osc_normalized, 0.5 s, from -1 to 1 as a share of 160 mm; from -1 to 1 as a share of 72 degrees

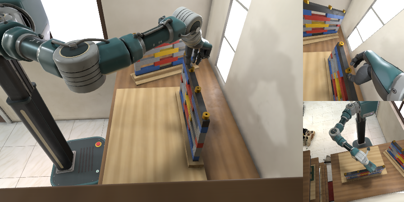R 676 -184 319, 0 0 -100, 78 63 0, 27, tips 15 26 124, 24 68 126, 6 68 125, -10 40 66, -22 39 60. Base. Camera 417 -797 743, 11 71 -70, 99 -17 -2

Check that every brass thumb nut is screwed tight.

[0.002, 0.011, -0.019, 0.001, -0.002, 0.012, 0.44, 0.000, 0.000, 0.000, 0.000, 0.000, 0.000, 0.000, 0.000, 0.000, 0.000, 0.000, 0.000, 0.000, 0.000, 0.000, 0.000, 0.000, 0.000]
